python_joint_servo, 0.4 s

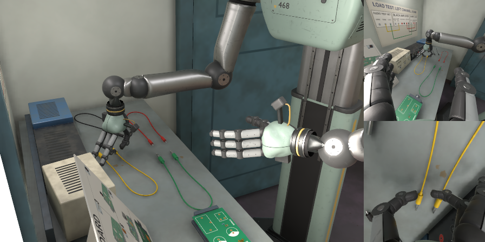R joints 10 3 22 85 3 -93 -41, 498 -409 26, 3 0 -100, 96 27 3, 24, tips 0 -22 129, 23 103 129, 0 20 130, -23 101 131. L joints 7 37 -12 107 -63 19 119, 463 66 283, 15 -97 -17, -99 -15 0, 126, tips 0 76 145, 23 -74 147, 0 -74 147, -23 -74 147. Torso joints 829. Base. Camera 1062 538 691, -60 -66 -45, -74 67 0
right.servo_j([0.170, 0.058, 0.391, 1.484, 0.047, -1.631, -0.718])
right.gripper.move(0.024)
right.move_thumb(0.000, -0.022, 0.129)
right.move_index(0.023, 0.103, 0.129)
right.move_middle(0.000, 0.020, 0.130)
right.move_ring(-0.023, 0.101, 0.131)
left.servo_j([0.122, 0.642, -0.213, 1.870, -1.103, 0.326, 2.071])
left.gripper.move(0.126)
left.move_thumb(0.000, 0.076, 0.145)
left.move_index(0.023, -0.074, 0.147)
left.move_middle(0.000, -0.074, 0.147)
left.move_ring(-0.023, -0.074, 0.147)
torso.move(0.829)
base.move(0.000, 0.000, 0.000)

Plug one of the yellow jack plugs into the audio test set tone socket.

right.servo_j([0.170, 0.055, 0.389, 1.461, 0.047, -1.607, -0.716])
right.move_middle(0.000, 0.020, 0.131)
right.move_ring(-0.023, 0.104, 0.128)
